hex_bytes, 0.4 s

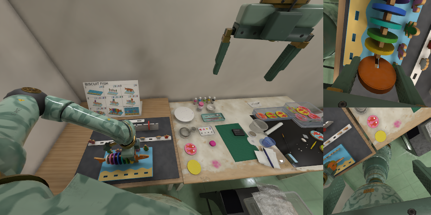R 200 128 249, 0 100 0, 96 0 -26, 110. L -145 563 222, 1 100 1, -8 -1 100, 54. Base. Camera 722, 0 71 70, 100 0 0

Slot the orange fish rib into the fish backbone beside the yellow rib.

8008008008008008000007FF801988800800800863800800800
